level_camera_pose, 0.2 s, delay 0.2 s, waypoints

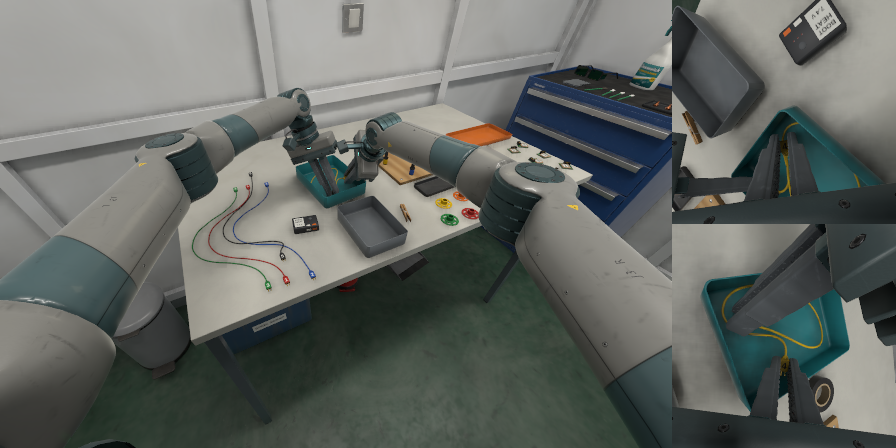R 40 494 740, -28 82 50, -5 -53 84, 11. L -11 498 675, 37 92 -12, -90 39 18, 11. Camera 534, 0 68 73, 100 0 0
R510624435472582550495447584011 L497624419537592488410539518011

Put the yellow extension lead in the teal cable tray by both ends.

R510626435472582550495447584000 L497627419537592488410539518000
